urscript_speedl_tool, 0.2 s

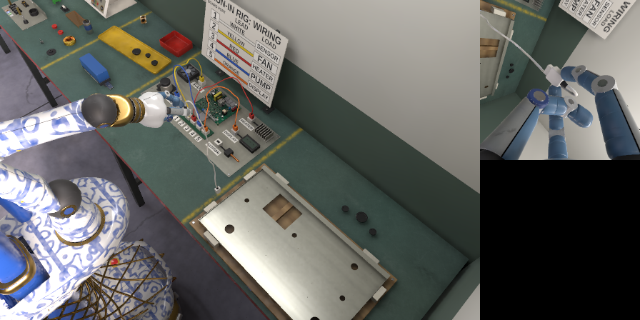R -156 816 710, 61 59 53, 43 -81 40, 23, tips 0 29 103, 15 1 147, -15 0 147. Base. Camera 2118, 0 83 56, 100 0 0

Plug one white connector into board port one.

speedl(in_tool([0.000, 0.000, 0.000, 0.00, 0.00, 0.00]), a=5)
rq_move(240)
set_thumb([0.000, 0.000, 0.000])
set_index([0.000, 0.000, 0.000])
set_middle([0.000, 0.000, 0.000])
set_base([-0.013, 0.125, 0.00])
